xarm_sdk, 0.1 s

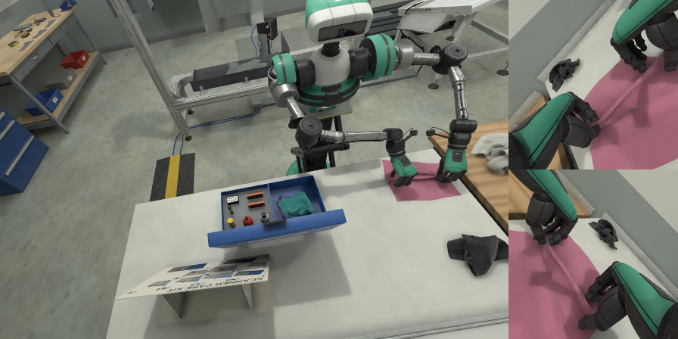R 472 208 881, 9 1 -100, 95 29 9, 29, tips 12 0 125, 20 42 122, 5 46 123, -13 47 122, -28 49 109. L 480 365 874, 0 -1 -100, -93 36 0, 0, tips 16 -41 123, 21 -55 125, 4 -55 124, -12 -51 122, -28 -53 109. Base. Camera 974 -364 1781, -62 -4 -78, 12 98 -14
right.set_servo_cartesian([472.4, 208.3, 880.6, 174.9, 0.8, 106.7])
right.set_gripper_position(255)
right.move_thumb(12.1, 0.3, 124.5)
right.move_index(20.3, 42.5, 122.3)
right.move_middle(4.6, 45.8, 123.3)
right.move_ring(-12.5, 47.3, 121.8)
right.move_little(-27.7, 49.0, 109.4)
left.set_servo_cartesian([479.8, 364.8, 874.3, 179.9, -0.4, -111.2])
left.set_gripper_position(0)
left.move_thumb(15.7, -40.9, 122.7)
left.move_index(20.9, -55.4, 124.6)
left.move_middle(4.2, -55.4, 124.4)
left.move_ring(-12.4, -51.1, 121.8)
left.move_little(-27.5, -53.0, 109.2)
base.move(0.0, 0.0, 0.0)

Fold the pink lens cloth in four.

right.set_servo_cartesian([472.8, 208.3, 883.1, 174.7, 0.8, 106.7])
right.set_gripper_position(216)
right.move_thumb(9.5, 4.8, 124.6)
right.move_index(20.3, 42.3, 122.2)
right.move_middle(4.0, 45.9, 123.8)
right.move_ring(-12.5, 48.0, 121.8)
right.move_little(-27.6, 49.4, 109.4)
left.set_servo_cartesian([479.8, 364.8, 873.7, 179.9, -0.4, -111.2])
left.move_thumb(16.5, -49.2, 119.6)
left.move_index(20.5, -49.4, 122.4)
left.move_middle(4.3, -53.6, 123.6)
left.move_ring(-12.4, -51.0, 121.8)
left.move_little(-27.5, -52.9, 109.2)
base.move(0.1, 0.0, 0.0)
